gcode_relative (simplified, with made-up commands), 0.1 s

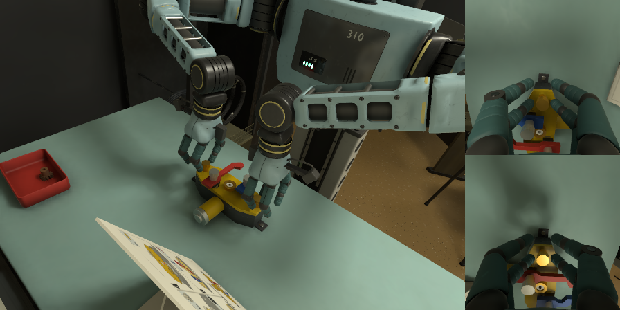R 399 -136 75, 0 -8 -100, -100 -7 1, 26, tips 19 -21 131, 19 21 131, -19 21 131, -19 -21 131. L 398 56 76, -1 8 -100, 100 6 0, 25, tips 19 21 131, 19 -21 131, -19 -21 131, -19 21 131. Base. Camera 796 229 524, -65 -45 -62, -64 76 12

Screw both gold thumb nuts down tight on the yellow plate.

T1 G91 G1 X2.8 Y2.4 Z0.2 A-0.1 B0.1 C11.6 S25.6
T2 G91 G1 X-3.9 Y-1.9 Z-0.2 A-0.5 B0.1 C11.2 S25.4
